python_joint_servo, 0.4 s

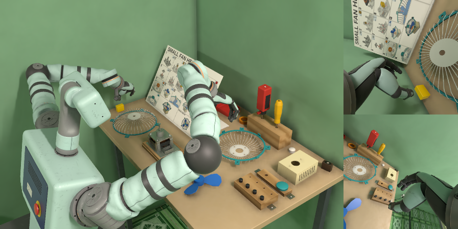R joints 137 64 -83 97 127 -117 119, 566 -153 311, 0 0 -100, 94 -35 0, 44, tips 13 11 105, 20 67 106, 5 67 105. L joints 114 108 -107 111 -143 66 -162, 536 519 97, -2 48 -88, -100 -5 -1, 33, tips 12 -8 104, 12 -70 106, 5 -36 62. Torso joints 127. Base. Camera -107 -972 1006, 43 72 -54, 84 -54 -5
right.servo_j([2.391, 1.124, -1.449, 1.691, 2.212, -2.047, 2.074])
right.gripper.move(0.044)
right.move_thumb(0.013, 0.011, 0.105)
right.move_index(0.020, 0.067, 0.106)
right.move_middle(0.005, 0.067, 0.105)
left.servo_j([1.996, 1.889, -1.867, 1.941, -2.488, 1.155, -2.830])
left.gripper.move(0.033)
left.move_thumb(0.012, -0.008, 0.104)
left.move_index(0.012, -0.070, 0.106)
left.move_middle(0.005, -0.036, 0.062)
torso.move(0.127)
base.move(0.000, 0.000, 0.000)

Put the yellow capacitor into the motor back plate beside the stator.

right.servo_j([2.390, 1.124, -1.449, 1.690, 2.211, -2.047, 2.073])
left.servo_j([1.875, 1.924, -1.924, 1.889, -2.559, 0.943, -2.775])
left.gripper.move(0.034)
left.move_thumb(0.012, -0.008, 0.105)
